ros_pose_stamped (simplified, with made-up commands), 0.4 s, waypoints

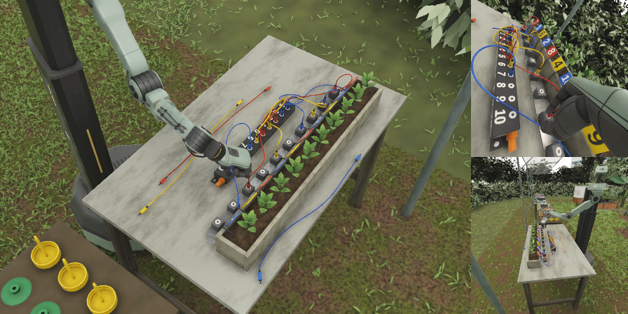R 214 -681 901, 0 -1 -100, 93 -38 0, 7, tips 19 38 149, 21 75 150, 7 53 90, -13 48 80. Base. Camera -380 -1541 2270, 36 52 -77, 83 -56 0
pose: {position: {x: 0.2138, y: -0.6810, z: 0.9006}, orientation: {x: 0.830, y: 0.558, z: -0.002, w: 0.002}}
gripper: {position: 0.0071}
thumb: {thumb_x: 0.0194, thumb_y: 0.0377, thumb_z: 0.1486}
index: {index_x: 0.0211, index_y: 0.0748, index_z: 0.1498}
middle: {middle_x: 0.0075, middle_y: 0.0531, middle_z: 0.0899}
ring: {ring_x: -0.0135, ring_y: 0.0485, ring_z: 0.0796}
base: {forward: 0.0000, left: 0.0000, turn_left: 0.000}

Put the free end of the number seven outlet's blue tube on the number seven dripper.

pose: {position: {x: 0.2151, y: -0.6804, z: 0.8803}, orientation: {x: 0.829, y: 0.559, z: -0.001, w: 0.002}}
gripper: {position: 0.0074}
thumb: {thumb_x: 0.0194, thumb_y: 0.0380, thumb_z: 0.1487}
index: {index_x: 0.0206, index_y: 0.0755, index_z: 0.1504}
middle: {middle_x: 0.0074, middle_y: 0.0529, middle_z: 0.0899}
ring: {ring_x: -0.0135, ring_y: 0.0486, ring_z: 0.0800}
base: {forward: 0.0001, left: 0.0000, turn_left: 0.000}
